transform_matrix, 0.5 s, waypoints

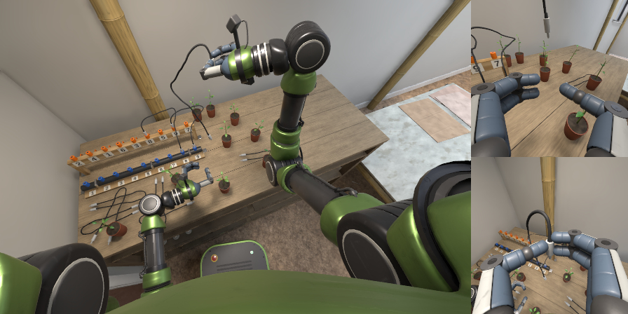R 553 -4 1435, 72 60 -34, 66 -75 6, 4, tips 0 -10 126, 12 11 130, -12 11 131. L 458 78 1054, 85 -50 -17, -50 -86 1, 27, tips 0 23 130, 12 -21 130, -12 -21 131. Base. Camera 100 -9 1708, 51 -7 -86, -13 -99 0
right matrix: 0.222 0.656 0.722 0.553 0.270 -0.752 0.601 -0.004 0.937 0.061 -0.344 1.435; gripper: 0.004; thumb: 0.000 -0.010 0.126; index: 0.012 0.011 0.130; middle: -0.012 0.011 0.131
left matrix: 0.151 -0.504 0.850 0.458 -0.082 -0.864 -0.497 0.078 0.985 0.006 -0.172 1.054; gripper: 0.027; thumb: 0.000 0.023 0.130; index: 0.012 -0.021 0.130; middle: -0.012 -0.021 0.131
base: 0.000 0.000 0.000

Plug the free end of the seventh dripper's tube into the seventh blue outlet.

right matrix: 0.222 0.656 0.721 0.553 0.269 -0.752 0.601 -0.004 0.937 0.061 -0.344 1.435; gripper: 0.000; thumb: 0.000 -0.003 0.123; index: 0.012 0.004 0.126; middle: -0.012 0.002 0.126
left middle: -0.012 -0.022 0.131
